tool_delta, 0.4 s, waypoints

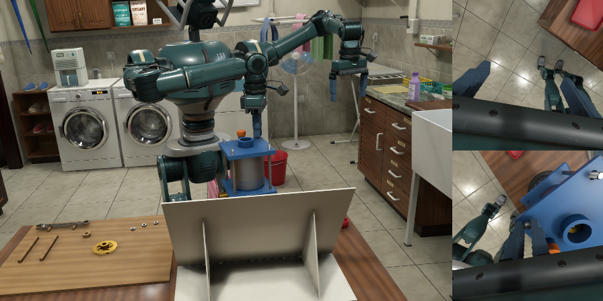R 73 353 1172, 0 100 1, -24 1 -97, 12. L 395 295 1353, 0 100 0, -92 0 -39, 110. Base. Camera 1463, -2 33 95, 100 6 0

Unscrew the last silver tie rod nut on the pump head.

R500502500499501509510 L500500500 B500500500
